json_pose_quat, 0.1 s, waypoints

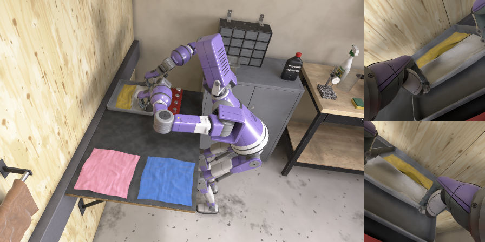R 547 -247 939, 9 0 -100, 100 -2 9, 0, tips 15 33 123, 20 47 124, 5 49 124, -12 47 121. L 551 -55 937, 9 0 -100, -100 2 -9, 0, tips 15 -32 124, 20 -45 124, 5 -44 124, -12 -47 121. Base. Camera 313 1155 1980, -1 -73 -69, -99 -7 9
{"right": {"position": [0.547, -0.247, 0.939], "rotation": [0.031, 0.714, 0.699, 0.032], "gripper": 0.000, "thumb": [0.015, 0.033, 0.123], "index": [0.020, 0.047, 0.124], "middle": [0.005, 0.049, 0.124], "ring": [-0.012, 0.047, 0.121]}, "left": {"position": [0.551, -0.055, 0.937], "rotation": [0.031, -0.699, 0.714, -0.032], "gripper": 0.000, "thumb": [0.015, -0.032, 0.124], "index": [0.020, -0.045, 0.124], "middle": [0.005, -0.044, 0.124], "ring": [-0.012, -0.047, 0.121]}, "base": [0.000, 0.000, 0.000]}

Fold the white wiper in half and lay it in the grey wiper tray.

{"right": {"position": [0.541, -0.246, 0.934], "rotation": [0.028, 0.713, 0.699, 0.030], "thumb": [0.016, 0.042, 0.120], "index": [0.020, 0.039, 0.122], "middle": [0.005, 0.047, 0.123], "ring": [-0.012, 0.047, 0.122]}, "left": {"position": [0.545, -0.055, 0.933], "rotation": [0.027, -0.699, 0.714, -0.029], "thumb": [0.016, -0.044, 0.120], "index": [0.020, -0.038, 0.121], "middle": [0.005, -0.043, 0.123]}, "base": [0.000, 0.001, 0.000]}
